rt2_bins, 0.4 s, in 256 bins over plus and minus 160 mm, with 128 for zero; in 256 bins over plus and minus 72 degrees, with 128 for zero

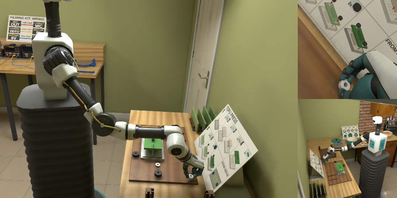R 569 -485 42, 1 0 -100, 100 7 1, 15, tips 14 29 124, 24 58 126, 7 62 125, -10 40 62, -21 39 57. Base. Camera 109 -1273 816, 26 87 -42, 96 -26 6

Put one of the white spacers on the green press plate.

0 112 150 186 128 128 128 254 128 127 128 128 128 128 128 127 128 128 128 126 128 128 126 128 128 128
